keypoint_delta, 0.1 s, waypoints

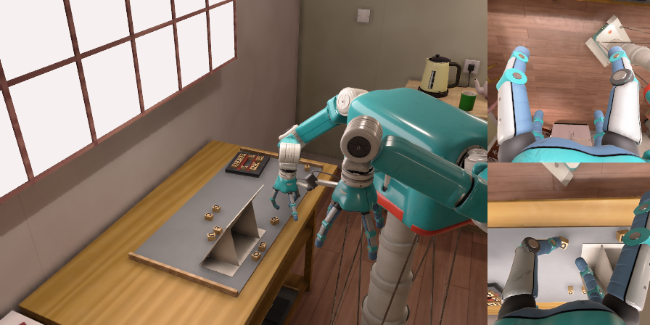R 127 930 1325, -6 100 2, -95 -5 -31, 33, tips 0 -23 123, 99 0 106, 0 23 123, -98 0 106. L 206 582 729, 0 100 0, -40 0 92, 126, tips 0 73 123, 73 0 123, 0 -73 123, -73 0 123. Base. Camera 1043, -1 49 87, 100 2 0

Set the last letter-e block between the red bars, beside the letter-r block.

R548506396493500507510502492t500499500i500500500m500500500r500500500 L500500500500500499500500499 B500500500
